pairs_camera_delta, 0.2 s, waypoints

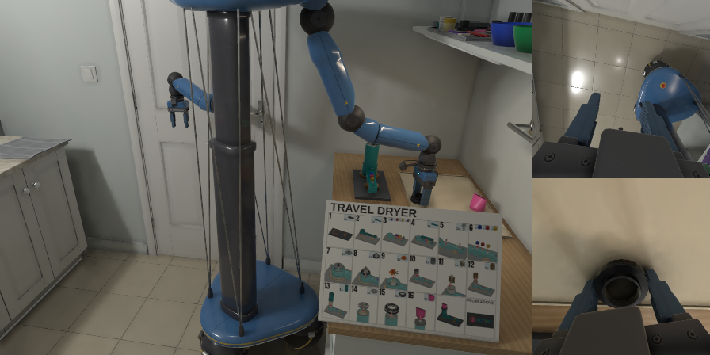R 612 81 1507, 0 91 42, 5 42 -91, 66. L -434 -265 1909, 0 91 42, 99 7 -15, 56. Base. Camera 1547, 0 -91 -42

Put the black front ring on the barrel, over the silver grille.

R: position x=-3 y=-33 z=-2 rotation rx=-0.3 ry=-7.0 rz=-3.3 grip=-10 | L: position x=+0 y=+0 z=+1 | base forward=+0 left=+1 turn_left=+0.0
